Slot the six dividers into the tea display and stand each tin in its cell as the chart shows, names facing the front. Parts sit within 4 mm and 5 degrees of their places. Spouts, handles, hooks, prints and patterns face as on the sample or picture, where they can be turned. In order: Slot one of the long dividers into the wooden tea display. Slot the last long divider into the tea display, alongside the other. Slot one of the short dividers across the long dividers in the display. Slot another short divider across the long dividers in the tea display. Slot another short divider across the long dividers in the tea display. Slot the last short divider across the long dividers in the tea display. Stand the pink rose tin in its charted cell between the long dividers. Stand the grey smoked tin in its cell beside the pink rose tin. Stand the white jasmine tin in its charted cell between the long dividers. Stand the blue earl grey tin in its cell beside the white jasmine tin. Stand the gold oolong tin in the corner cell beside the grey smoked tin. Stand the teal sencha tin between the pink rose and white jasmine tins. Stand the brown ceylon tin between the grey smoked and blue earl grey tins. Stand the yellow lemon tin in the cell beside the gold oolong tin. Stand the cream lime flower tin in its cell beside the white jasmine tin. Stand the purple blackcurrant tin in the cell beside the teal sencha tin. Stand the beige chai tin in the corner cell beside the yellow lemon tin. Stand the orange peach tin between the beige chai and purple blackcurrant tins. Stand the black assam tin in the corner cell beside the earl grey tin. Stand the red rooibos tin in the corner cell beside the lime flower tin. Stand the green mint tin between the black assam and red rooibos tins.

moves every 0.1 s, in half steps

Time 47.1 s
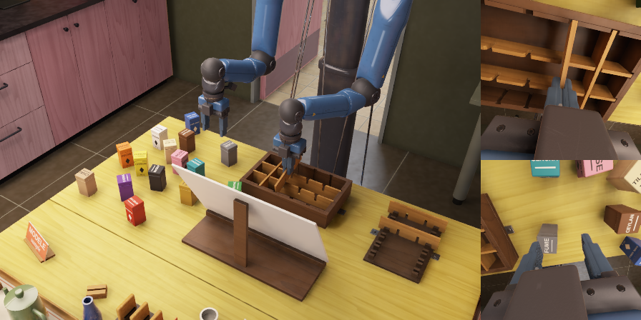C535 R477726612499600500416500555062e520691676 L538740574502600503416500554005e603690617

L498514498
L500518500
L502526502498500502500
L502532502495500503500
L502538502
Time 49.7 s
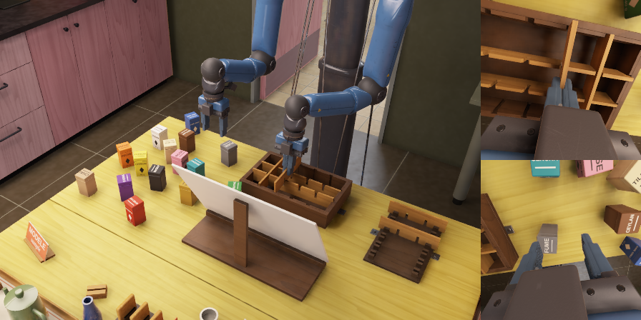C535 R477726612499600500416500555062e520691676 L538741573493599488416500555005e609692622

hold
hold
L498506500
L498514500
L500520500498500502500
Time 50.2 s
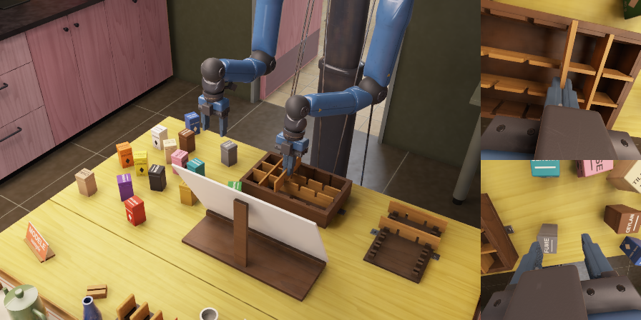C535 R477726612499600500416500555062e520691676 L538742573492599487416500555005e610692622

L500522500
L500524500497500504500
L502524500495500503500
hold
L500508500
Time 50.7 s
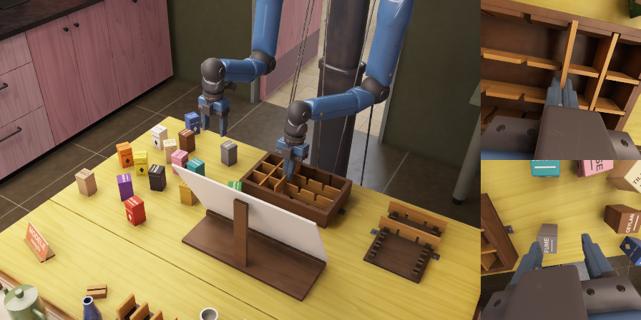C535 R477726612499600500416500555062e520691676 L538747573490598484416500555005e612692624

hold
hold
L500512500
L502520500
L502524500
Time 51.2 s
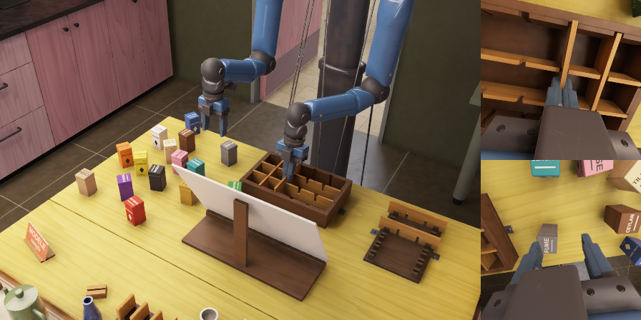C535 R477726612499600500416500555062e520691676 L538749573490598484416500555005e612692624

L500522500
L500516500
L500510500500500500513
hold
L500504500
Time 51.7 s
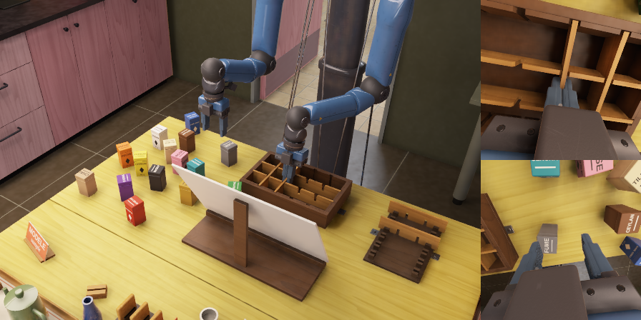C535 R477726612499600500416500555062e520691676 L538752573490598485416500555005e612692624

hold
hold
hold
hold
hold
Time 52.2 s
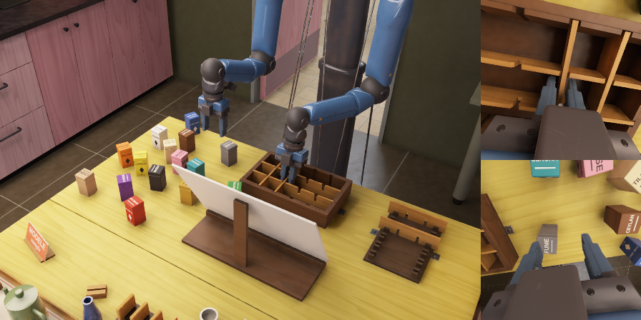C535 R477726612499600500416500555062e520691676 L538752573490598484416500554018e612692624

hold
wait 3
L500500498
hold
hold
hold
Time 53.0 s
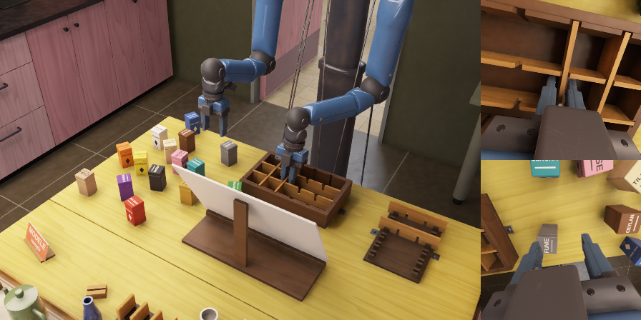C535 R477726612499600500416500555062e520691676 L538752573490598484416500554018e612692624

L502484500
L502470500
L500456500
L505450497500496500510
L526460482502484498500
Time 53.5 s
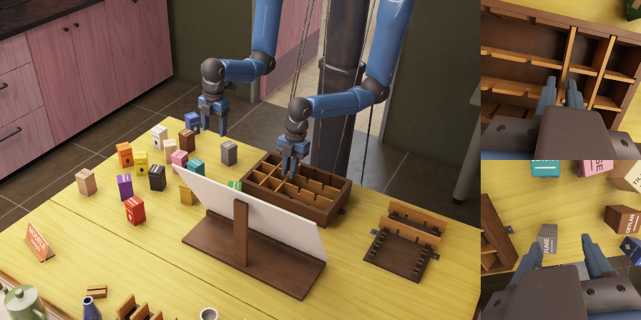C535 R477726612499600500416500555062e520691676 L539743572490598484415500552018e612692624

L549480468505472497500
L560494460504466499500
L565500457502464498500
L567500457502464498500
L566500459504464499500
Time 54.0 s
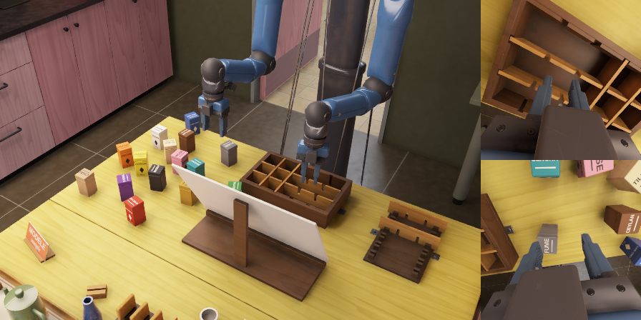C535 R477726612499600500416500555062e520691676 L556741561496599486402499522028e615692625

L567500457504464499500
L565500457502464498500
L565498457502464498500
L565498457504464499500
L567500457504464499500
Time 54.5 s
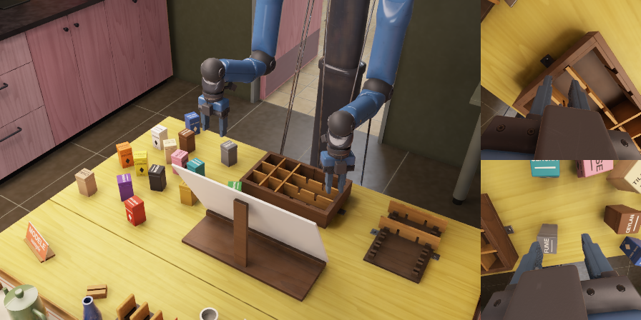C535 R477726612499600500416500555062e520691676 L574741549501599490401500488028e615692623

L567500457504464501500
L565500457504464501500
L565500457502464500500
L567500457502464500500
L565498457504464501500
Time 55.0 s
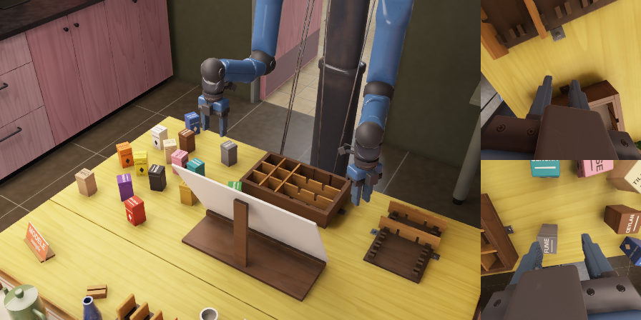C535 R477726612499600500416500555062e520691676 L592741537502600494411499455028e614692617

L565498457504464501500
L565498457502464500500
L567500457502464500500
L567500457504464503500
L563498459502466502500
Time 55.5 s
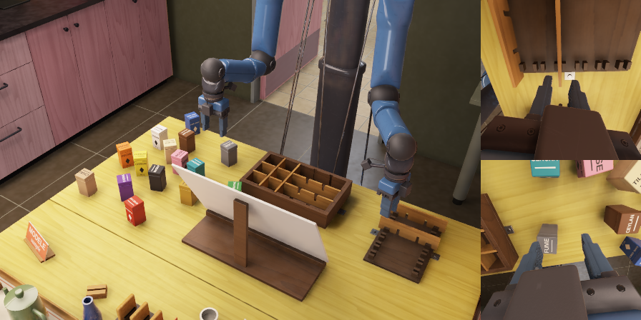C535 R477726612499600500416500555062e520691676 L608741526502600498429500429028e615690606

L556500464502470502500
L544504472502476502500
L532506480500482500500
L516504491500490500500
hold
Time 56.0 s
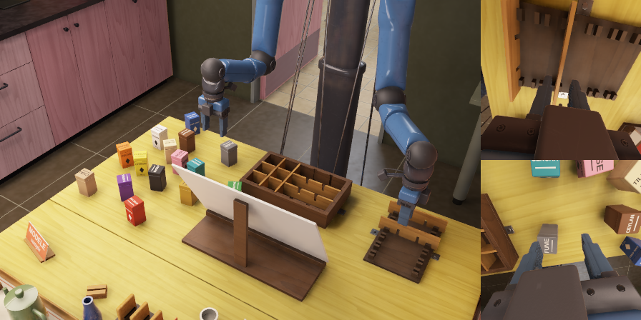C535 R477726612499600500416500555062e520691676 L619742519500600500445500416028e617688599

L500498500
hold
L502500498
L513504494
L522508490
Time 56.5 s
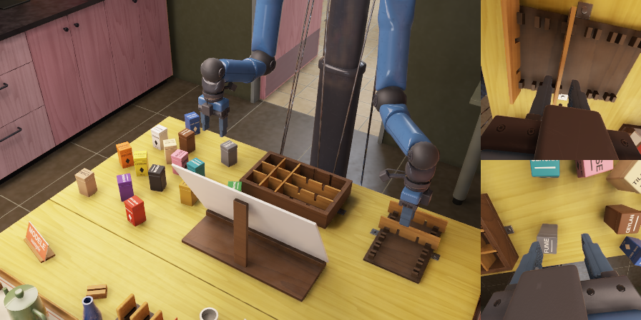C535 R477726612499600500416500555062e520691676 L620743518500600500445500416028e618688598

L520516490
L514524492
L507528497
L502530500
L500528500
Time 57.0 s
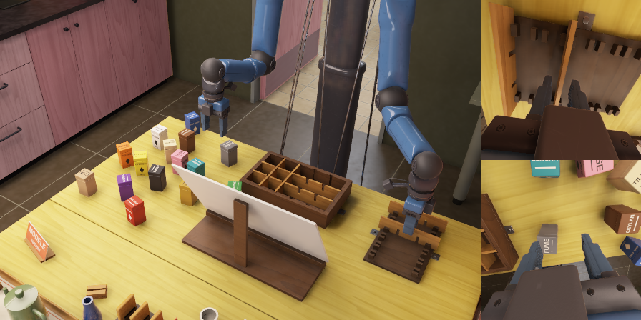C535 R477726612499600500416500555062e520691676 L623750516500600500445500416028e619687596

L500522500
L500512500
hold
hold
L500500500500500500472
hold
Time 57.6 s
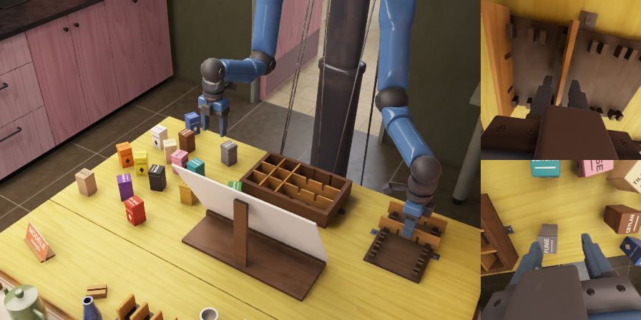C535 R477726612499600500416500555062e520691676 L623753516500600500445500416027e619687596

hold
L500498500
hold
hold
L500496500
L500480500
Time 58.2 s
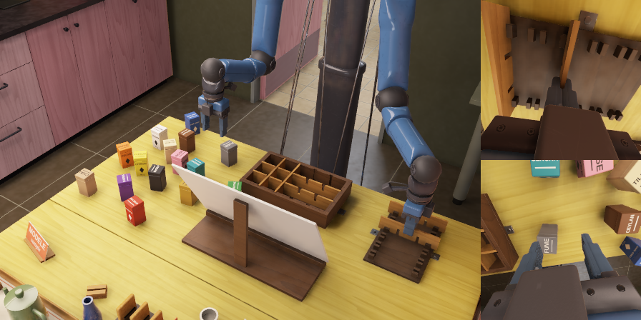C535 R477726612499600500416500555062e520691676 L623752516500600500445500416005e619687596

L498462502500502500500
L488448508500514500500
L477444516500528500500
L460454527502534500500
L446468537502536500500
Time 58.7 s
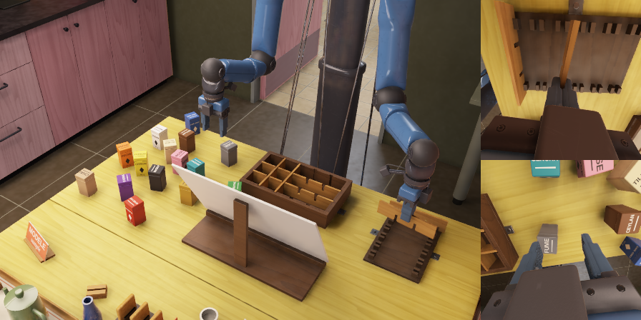C535 R477726612499600500416500555062e520691676 L619741519500600499434500425005e617688600

L442478540502536500500
L439486542502536502500
L439492542502536502500
L439496542502536500500
L437498541502536500500
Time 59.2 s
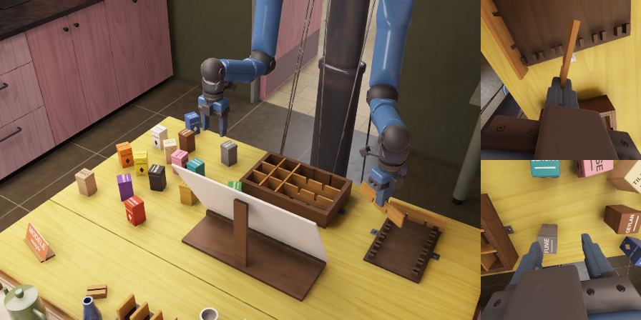C535 R477726612499600500416500555062e520691676 L603736530500600501412500452005e614690609

L438500539500536502500
L437500541500536502500
L437500543502536500500
L439500542502536500500
L439500542502536500500
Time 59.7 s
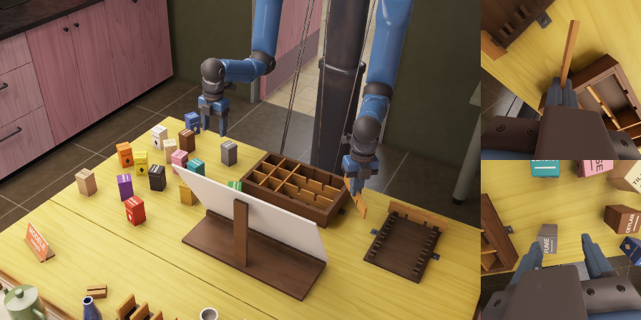C535 R477726612499600500416500555062e520691676 L586736542500600501401501484005e613691616

L437500541502536502500
L437500541502536502500
L437498541502536500500
L439498542502536500500
L437500541502536500500
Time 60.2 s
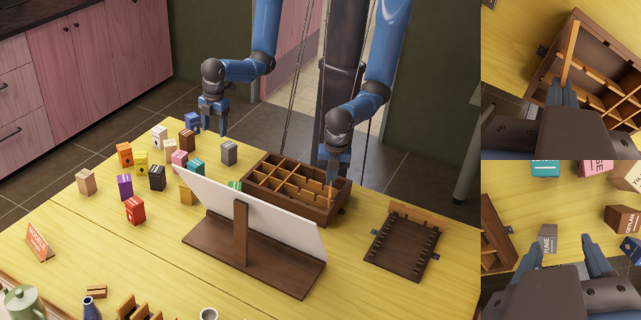C535 R477726612499600500416500555062e520691676 L568736555501600502403500523005e611692618

L437500541502536500500
L440498540502534500500
L446500537500532500500
L458504529500526502500
L470506519502518502500
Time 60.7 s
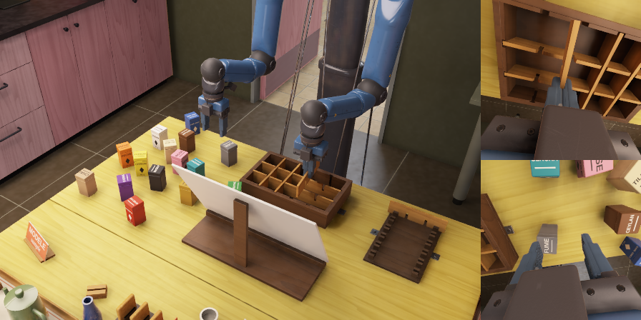C535 R477726612499600500416500555062e520691676 L553737565502600502414501551005e608691618

L486504510502508500500
L497500504
L500498500500500500500
hold
L500502500
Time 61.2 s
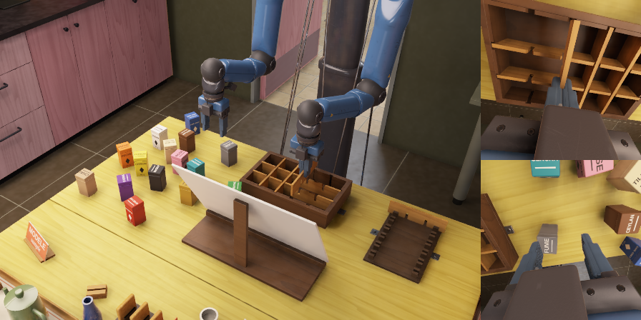C535 R477726612499600500416500555062e520691676 L551737566502600503416500554005e608691618

L500510500
L500516500
L500514498
L499510496
L498510498
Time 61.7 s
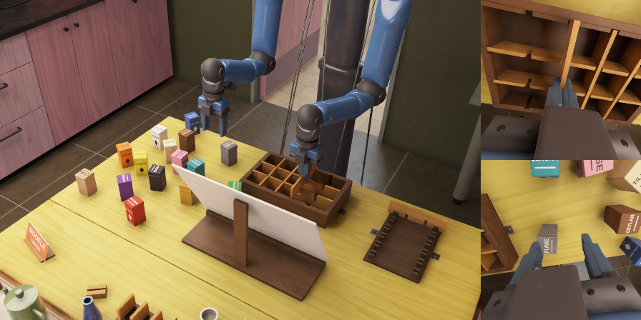C535 R477726612499600500416500555062e520691676 L550741566502600503416500554005e608691618

L500514500
L500522500498500502500
L502528502495500503500
L502532502495500503500
L502536502498500502500
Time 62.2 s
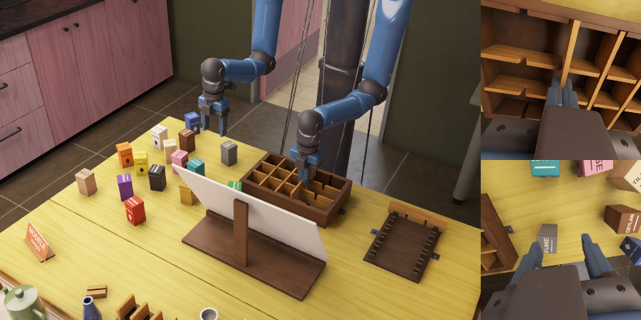C535 R477726612499600500416500555062e520691676 L550747566500600500416500554005e609692620

L502532500498500502500
L502524500
L502516500
L500510500500500498513
hold
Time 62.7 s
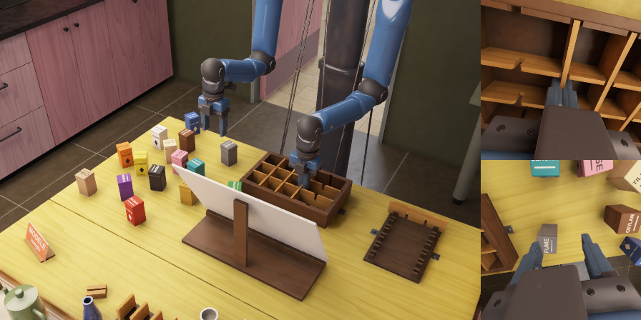C535 R477726612499600500416500555062e520691676 L550752566500600499416500554005e610692620

hold
L502500500
hold
L500498500
hold
L500500500
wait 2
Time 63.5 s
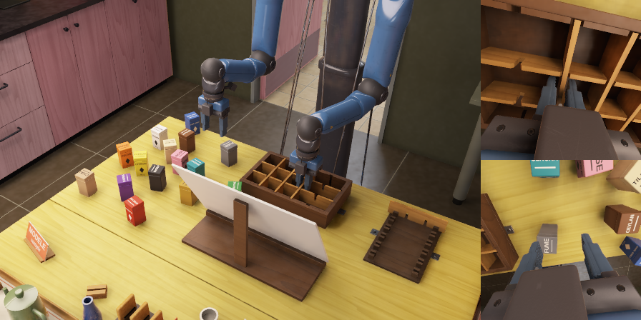C535 R477726612499600500416500555062e520691676 L551752566500600499416500554018e610692620

L500488500
L500474500
L500460500
L504454499500498500510
L524464492500486500500
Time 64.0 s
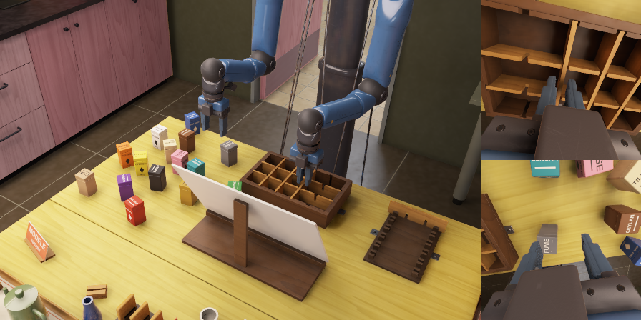C535 R477726612499600500416500555062e520691676 L551744566500600499416500554018e610692620

L548480484500472500500
L561492481500466500500
L563496477500464500500
L565500477500464500500
L563500477500464500500
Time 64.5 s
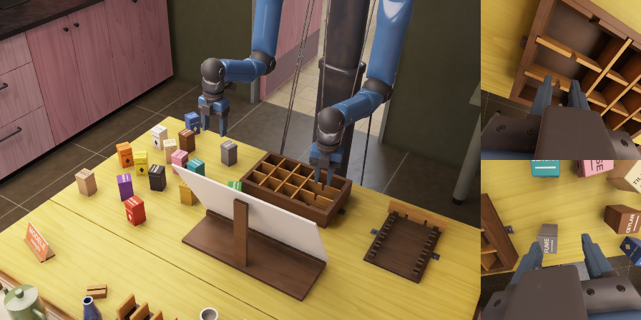C535 R477726612499600500416500555062e520691676 L566741560499600500403500526028e615692624

L563500479500464500500
L563500479500464498500
L563500477500464498500
L565500477498464500500
L565500477498466500500
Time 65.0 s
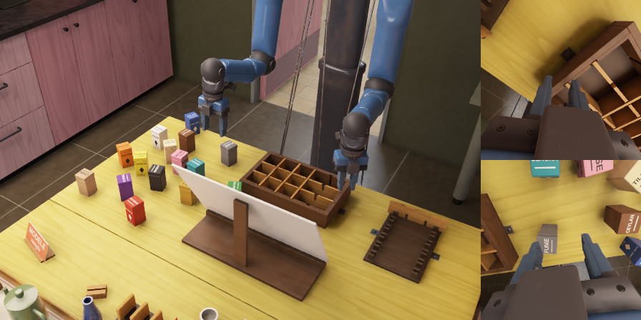C535 R477726612499600500416500555062e520691676 L584741554499600499400499492028e617692626

L565500477500466498500
L563498477500464498500
L563500477500464500500
L563500477500464500500
L563500479500464498500
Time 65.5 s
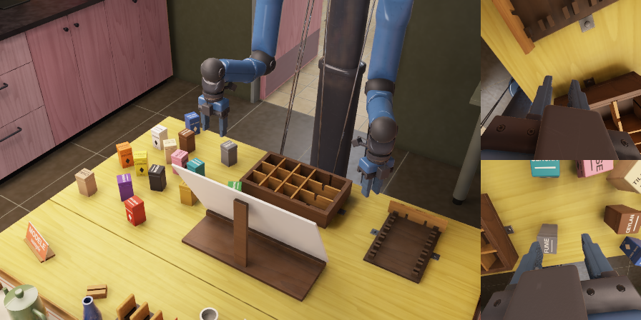C535 R477726612499600500416500555062e520691676 L601741547499600500409499459028e617692625

L565498479498466498500
L565498477498466500500
L563500477500464500500
L563500477500464498500
L563500477500466498500
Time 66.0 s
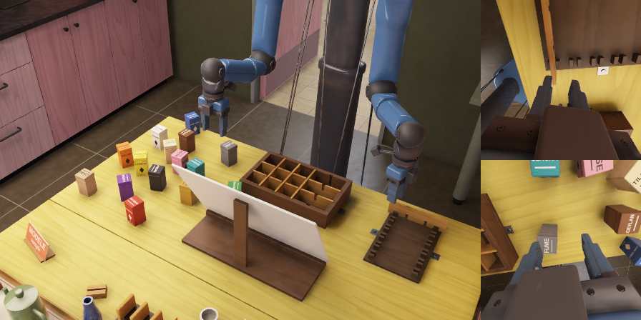C535 R477726612499600500416500555062e520691676 L619741541500600500428500431028e617692620

L559500478500466500500
L548502484500472500500
L535506488500480498500
L518504493498490498500
hold
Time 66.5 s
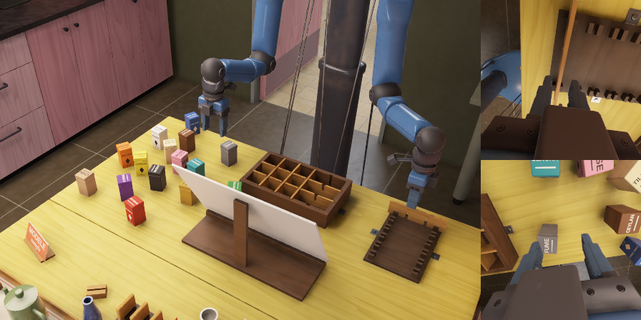C535 R477726612499600500416500555062e520691676 L630742536500600500445500416028e619691615

L500500502500500500500
hold
L502500498
L512502492
L523508488
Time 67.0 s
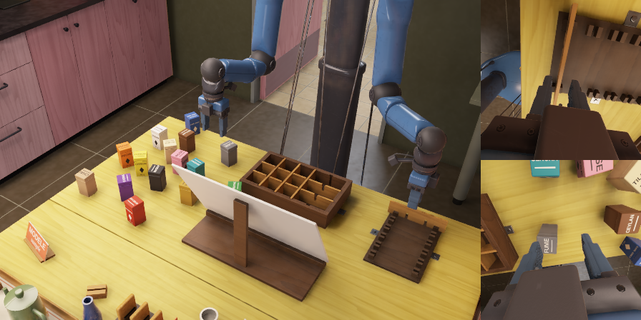C535 R477726612499600500416500555062e520691676 L631743536500600500445500416028e619691615

L520516490
L514524492
L507528495
L502530498
L500528500
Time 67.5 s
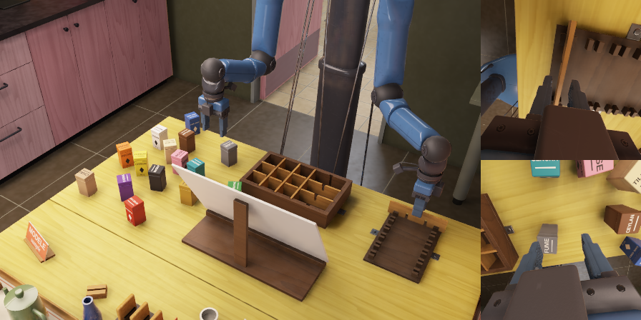C535 R477726612499600500416500555062e520691676 L634749534500600500445500416028e620691613

L500522502
L500514502
hold
hold
L500498500500500500472
hold
